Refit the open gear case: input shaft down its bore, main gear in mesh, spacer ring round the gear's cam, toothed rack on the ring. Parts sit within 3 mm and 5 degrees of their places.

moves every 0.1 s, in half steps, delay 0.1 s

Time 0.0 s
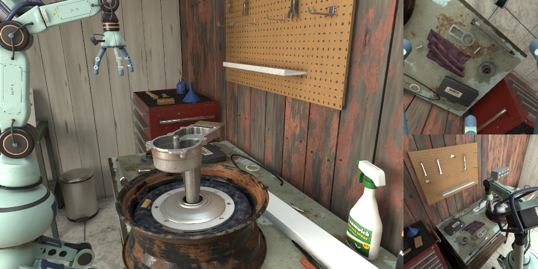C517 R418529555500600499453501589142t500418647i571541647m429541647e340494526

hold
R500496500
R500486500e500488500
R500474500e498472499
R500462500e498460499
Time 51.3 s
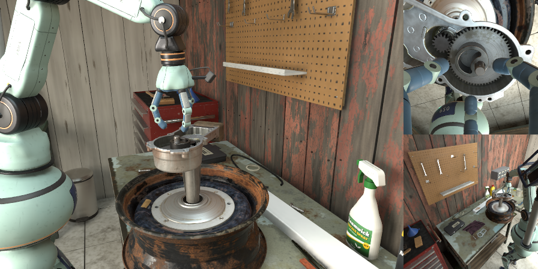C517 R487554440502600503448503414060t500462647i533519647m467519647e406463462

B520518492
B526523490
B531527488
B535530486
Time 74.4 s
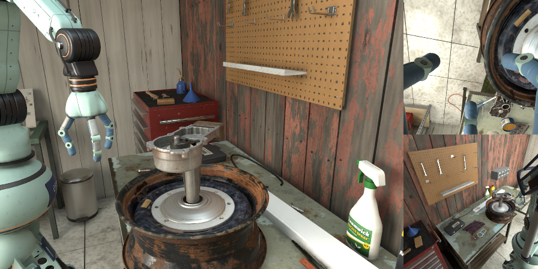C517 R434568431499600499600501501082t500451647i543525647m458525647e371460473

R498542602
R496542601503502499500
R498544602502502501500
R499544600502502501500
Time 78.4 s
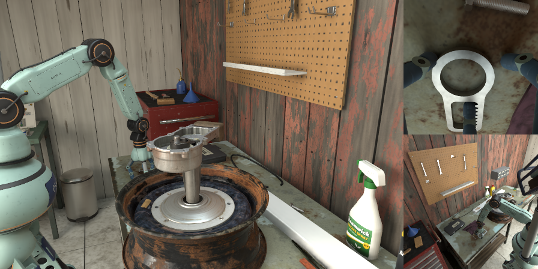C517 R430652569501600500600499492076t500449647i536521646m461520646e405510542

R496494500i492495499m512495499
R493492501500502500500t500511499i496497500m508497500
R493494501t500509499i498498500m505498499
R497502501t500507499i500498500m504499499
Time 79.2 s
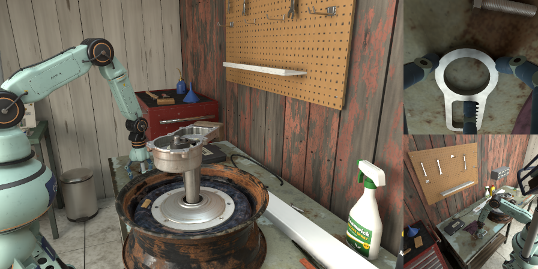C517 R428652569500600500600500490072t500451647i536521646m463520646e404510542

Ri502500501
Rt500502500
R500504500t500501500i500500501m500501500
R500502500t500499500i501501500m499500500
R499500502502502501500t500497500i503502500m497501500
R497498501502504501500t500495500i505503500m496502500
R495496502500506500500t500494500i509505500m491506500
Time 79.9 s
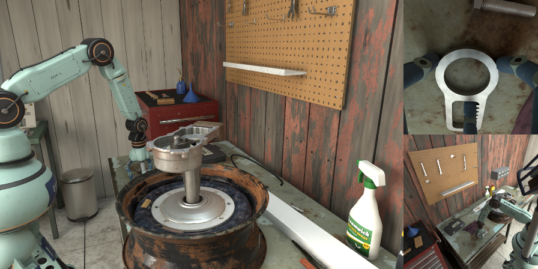C517 R428652569500600500599500489076t500449647i537522646m461521646e404509542

R494498504500508500500t500499500
R497500503500506500500m495504501
R497500501500504500500
R500504500i501500501
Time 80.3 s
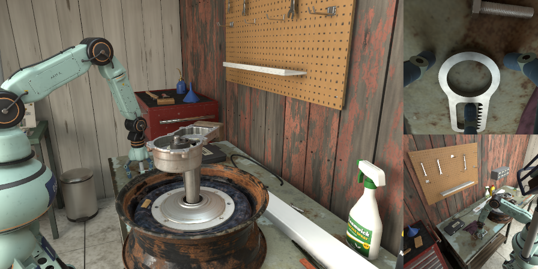C517 R427652570500600500599500485090t500447647i545526646m453526646e403509542

R500510500m501500500
hold
hold
Rt500505500i496497500m505498500
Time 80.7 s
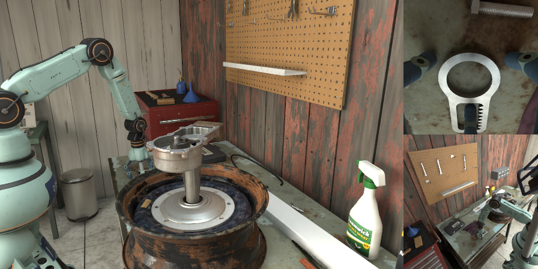C517 R427652570501600500599499484090t500447647i546527647m453526646e403509543

hold
hold
Rt500505500i496497500
Rt500505500i496497500m505497501
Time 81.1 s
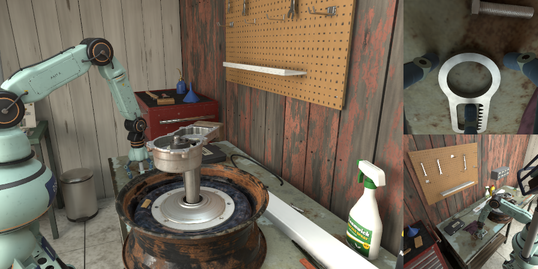C517 R427652570501600500599499484084t500452647i543525646m455526646e403509543

Rt500505500i496497500
Rt500505500i496497500
Rt500505500i495498500
Rt500505500
Rt500500499i496498500m501500500
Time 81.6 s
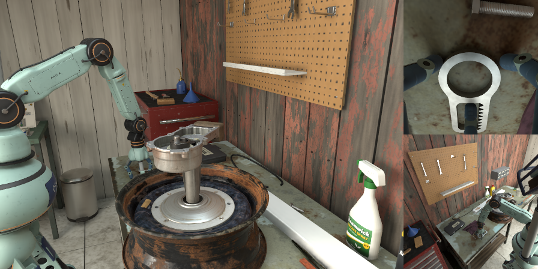C517 R427652570501600500599499484079t500455647i540523646m455526646e403509543

Rt500499500i496498500
Ri496498500
Ri496498500m501500500
hold
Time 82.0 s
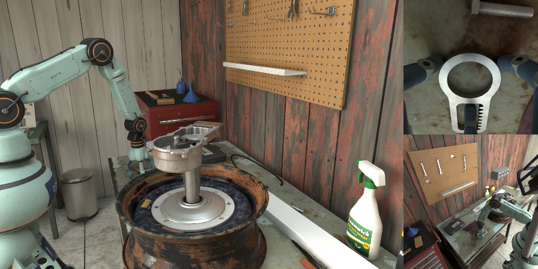C517 R427652570501600500599499484078t500455646i537522646m455526646e403509543

Rt500506499i493496499m508496500
Rt500520496i477486493m526486495
Rt500532490i463478483m541477486
Rt500534488i461477480m542476483
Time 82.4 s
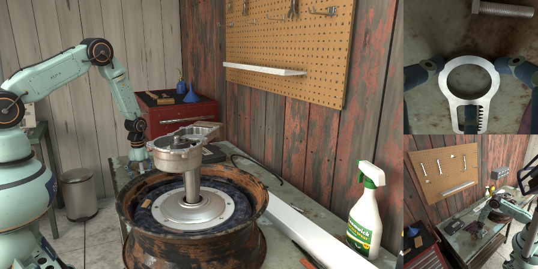C517 R427652570501600500599499484069t500459646i533519646m458524646e403509543

Ri462478480m541476483
Rt500532488
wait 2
R500500500
R500494500
R500492500
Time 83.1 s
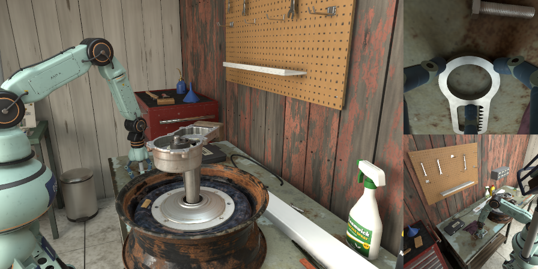C517 R427652570501600500599500484069t500459646i533519646m458524646e403509543

R500490500
R500488500
R500488500
R499492497
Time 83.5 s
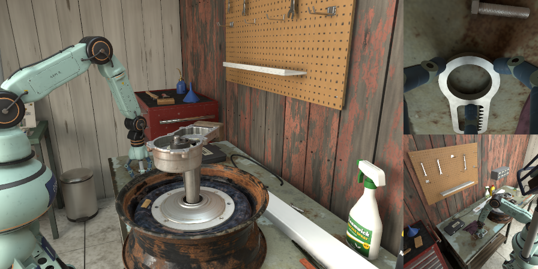C517 R427650570500600501599500484069t500459646i533519646m458524646e403507542

R499494497
hold
hold
R499484502
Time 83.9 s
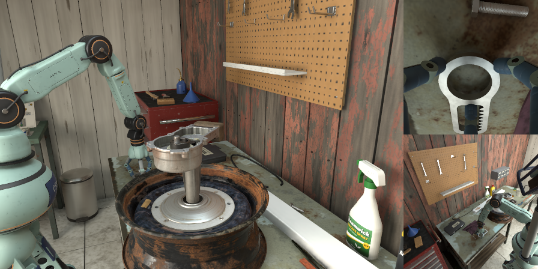C517 R427649570500600501599500484069t500459646i533519646m458524646e403507542

R500468500
R500448496498498499500i462479480m541475483
R500430489497496501500
R505414474497488501500
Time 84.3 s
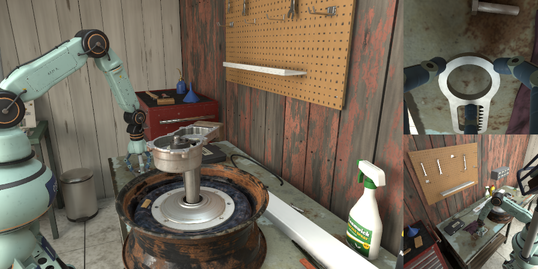C517 R428639569500600500599500486069t500459646i533519646m458524646e400498538

R508408458498480499500
R510412445500474500500
R512420440499470502500
R514424436497468501500
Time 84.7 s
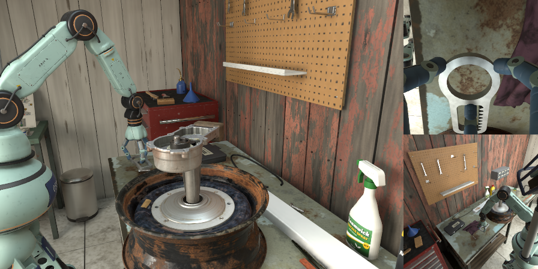C517 R430620558500600501600500504069t500459646i533519646m458524646e395483526

R514424436498470499500
R513426438498470499500
R513426438497470501500
R515426439497470501500
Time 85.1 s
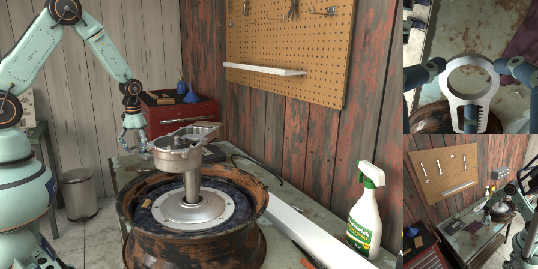C517 R433604544500600501596500527069t500459646i533520646m458524646e388472513

R514428440498470499500
R514428440498470499500
R514430440498472499500
R516434441498472499500
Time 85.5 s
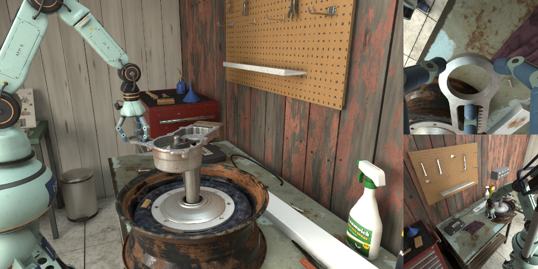C517 R436588531500600501588499548069t500459646i533520646m458524646e380464502

R517436442498470499500
R518440440498470499500
R518442440498470499500
R522444442498470499500
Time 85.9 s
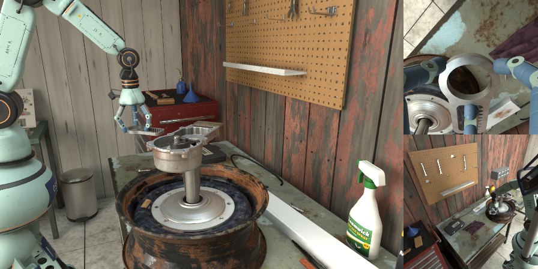C517 R440575518500600501575499567069t500459646i533520646m458524646e373460495

R524448443498472499500
R524452443498472499500
R524456443498470499500
R526458442498470499500
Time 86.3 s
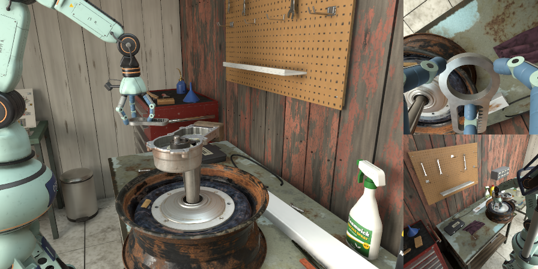C517 R445565505500600501558500582069t500459646i533520646m458524646e370459490

R528462443499470497500
R529464441499470497500
R531468442498470499500
R533470442498470499500
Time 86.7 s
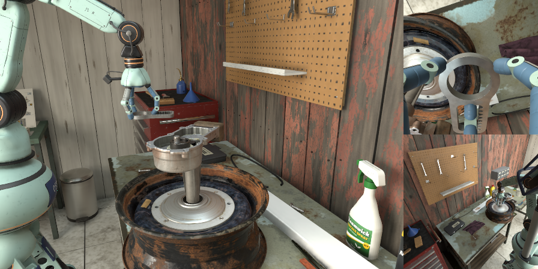C517 R451557492500600501538499593069t500459646i533520646m458524646e371459487

R535472441499470497500
R536476440499468497500
R537482438498468499500
R541484439499468497500
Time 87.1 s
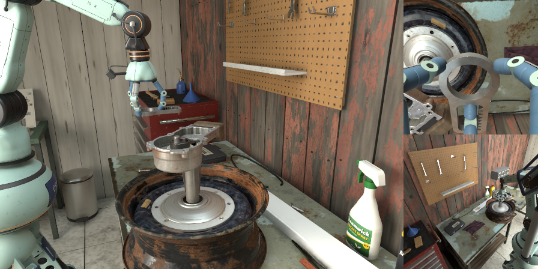C517 R459552479499600500514500599069t500459646i533520646m458524646e377461484

R543488438499468497500
R544490437499466497500
R545492435499466497500
R545492435499466497500
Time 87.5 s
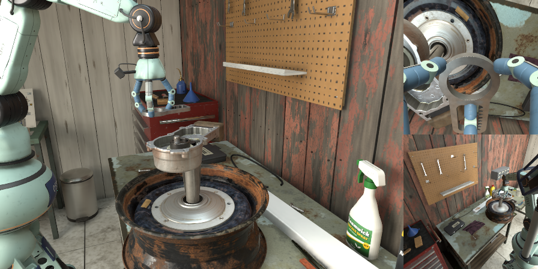C517 R469550465500600500489500599069t500459646i533520646m458524646e385465479

R548492434499466497500
R549490435498464499500
R548492434498464499500
R544496437501466498500
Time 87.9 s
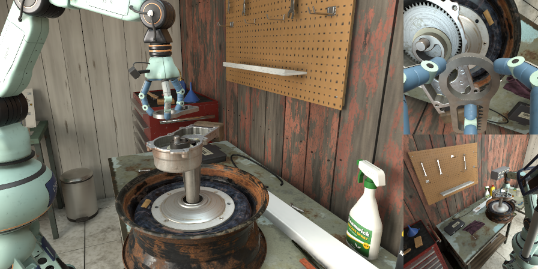C517 R479549450499600499462500593069t500459646i533520646m458524646e396472473

R541500444501472498500
R533514456499478497500
R523528469499482497500
R512532483
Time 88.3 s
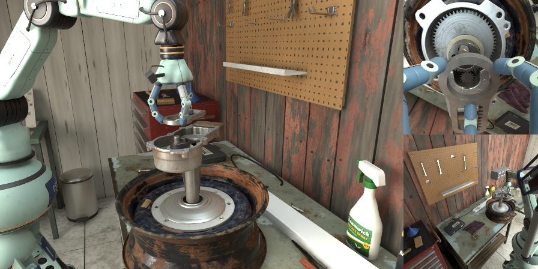C517 R487552440500600500446500584069t500459646i533520646m458524646e404480467

R505530494501498498500
R500518500
hold
hold
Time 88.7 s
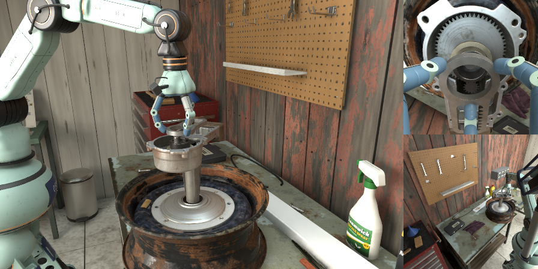C517 R487557439500600500445500584069t500459646i533520646m458524646e405481466

hold
R498500499503500499500
R498502499505500498500
R497504497506500496500
R495506496509500495500
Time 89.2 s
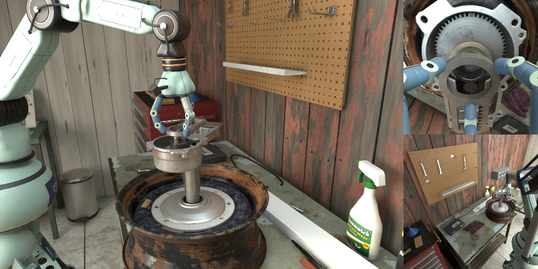C517 R487558439501600502445499584069t500459646i533520646m458524646e404481466

R496510494511498494500
R496512494513498495500
R494512493511500494500
R495512496510500493500t500531489i463478480m542475481
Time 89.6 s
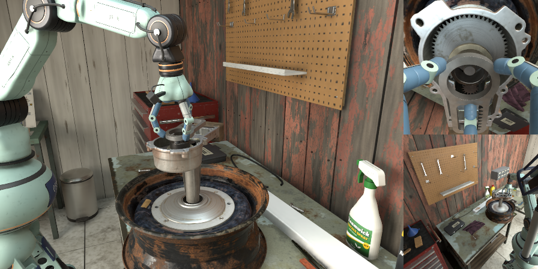C517 R486560438504599509444495583069t500459646i533520645m458524646e403480463

R498512499
R499510502500500500500
R502506505497500503500
R504502506492500503500
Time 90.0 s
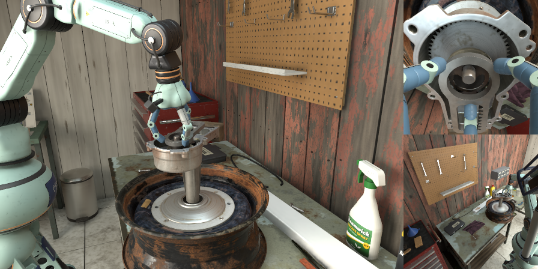C517 R486563438506599511444494583069t500459646i533519645m458524646e403481463

R502500505489500504500
R500500504489500506500
R499504502
R500510500497500503500
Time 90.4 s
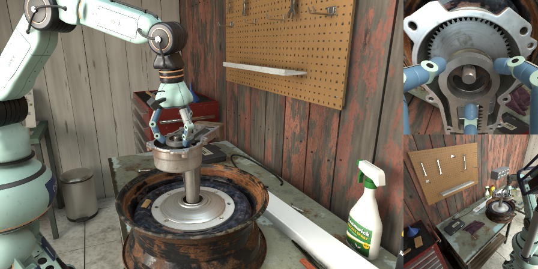C517 R486564439502600503444498583069t500459646i533519645m458524646e405481465

R500516500
R498518499
R498510499
hold
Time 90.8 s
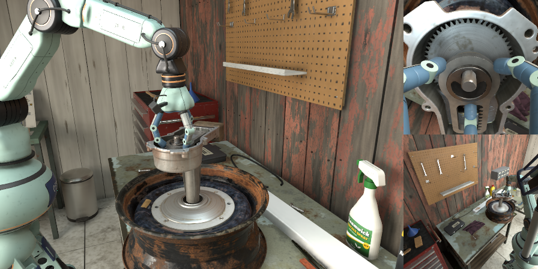C517 R486567438501600502444499583069t500459646i533519645m458524646e406482465

hold
R500502500500500500500t500516496i480488493m523487494
R499502502t500501500i499500500m500500501
R501502503t500498500i502501500m498501500
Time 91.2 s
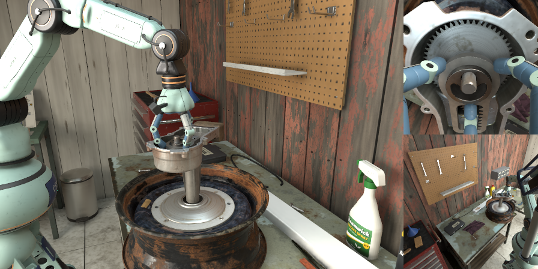C517 R486567439501600502444499583070t500458646i533519646m457524646e406482465

R501502503t500496500i503502500m497502500
R501502503t500492500i510506500m495503500
R501498503t500491500i511507500m495503500
R499484502t500494501i512508501m499501501
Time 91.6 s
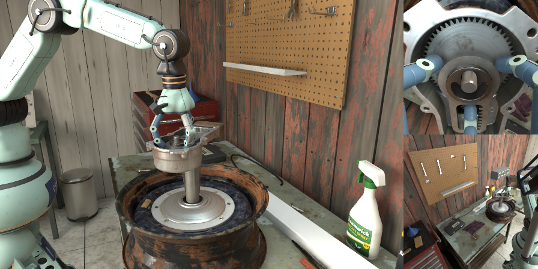C517 R487567439501600502444499583083t500451646i539522646m453527646e406482465

R497466501i511507500m503499500
R496448498i504503500m504498500
R493438501t500501500i499499500
R474434510i496498500
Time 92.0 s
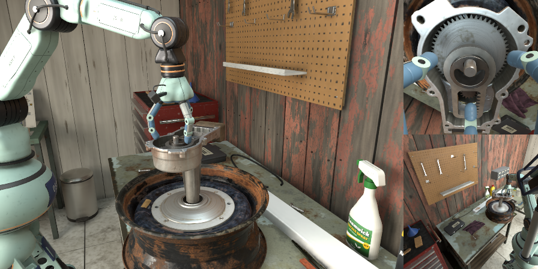C517 R486557439501600502444499583090t500448647i548528646m455526646e403480466

R451434517
R428440522
R420450525
R430460523
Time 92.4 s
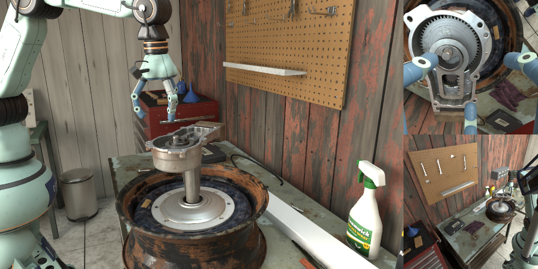C517 R472544444502600502444499583087t500449646i544526646m455526646e389468471

R448472518
R474486510
hold
hold
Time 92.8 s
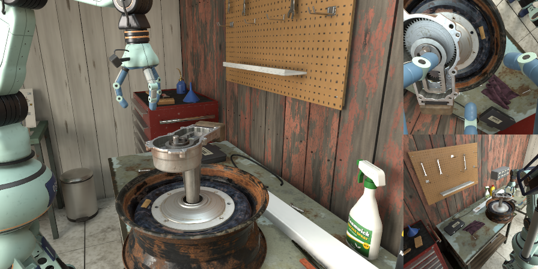C517 R465540446501600502444499583087t500449646i544526646m455526646e382464474

hold
hold
hold
hold
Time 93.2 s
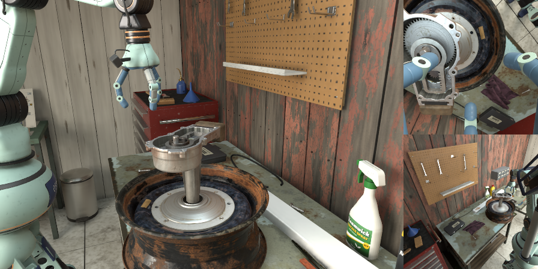C517 R465540446501600502444499583087t500449646i544526646m455526646e383464474

hold
hold
hold
hold
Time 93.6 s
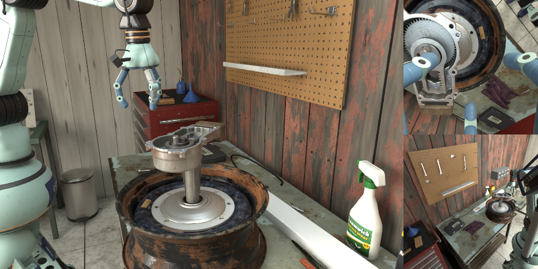C517 R465540446501600502444499583087t500449646i544526646m455526646e383464474

done
